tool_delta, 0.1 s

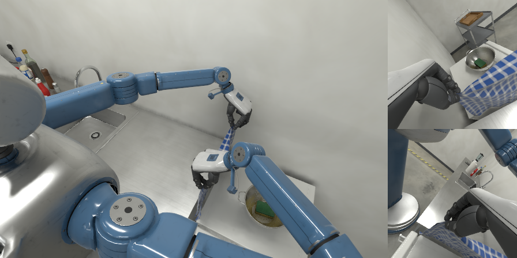R 67 784 451, 0 100 1, -90 -1 45, 0, tips 26 56 177, 37 74 179, 10 66 176, -14 61 80, -31 60 72. L 243 786 794, 0 100 -1, -90 1 44, 0, tips 22 -51 178, 36 -69 178, 12 -71 179, -14 -61 79, -31 -59 72. Camera 1149, 2 72 69, 100 -3 0

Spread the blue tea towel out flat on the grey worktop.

R500500499500500500500t499534485i492481492m496488492r500500500l501500500 L500501499500500500500t503461484i493515493m495516491r500500500l501500500
